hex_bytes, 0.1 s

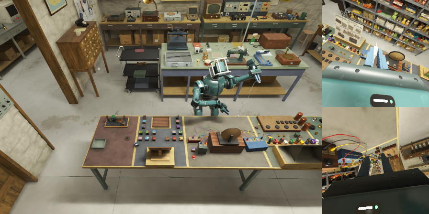R 789 1513 1411, 74 65 -17, 28 -6 96, 31. L 939 1009 1359, 22 48 -85, -97 0 -25, 11. Base. Camera 2500, -1 71 71, 100 2 0

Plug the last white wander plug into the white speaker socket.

7DA81F8937DA8027BDB6C800800800800800800FED800800800
